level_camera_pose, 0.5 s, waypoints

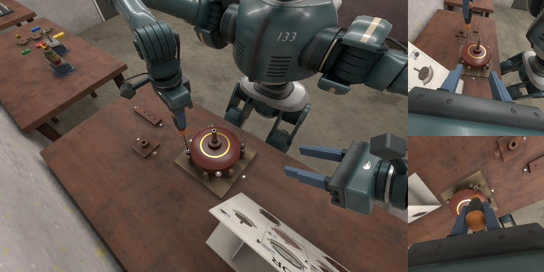R -100 381 324, 0 100 0, -57 0 82, 29. L 162 351 171, -64 54 55, 68 7 73, 54. Base. Camera 623, -7 82 57, 100 8 0
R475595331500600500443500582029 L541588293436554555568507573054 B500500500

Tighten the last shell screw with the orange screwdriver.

R475594331501600500495500600000
